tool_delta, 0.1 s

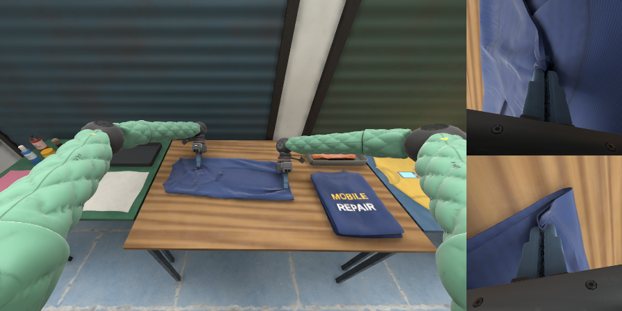R 268 690 534, 0 70 -71, -7 -71 -70, 3. L -201 684 681, 0 71 -71, 9 71 70, 3. Base. Head 0 41. Camera 1514, 0 67 74, 100 0 0

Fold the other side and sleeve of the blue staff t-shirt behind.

R500501501503500500497 L501499500497500500497 E500500
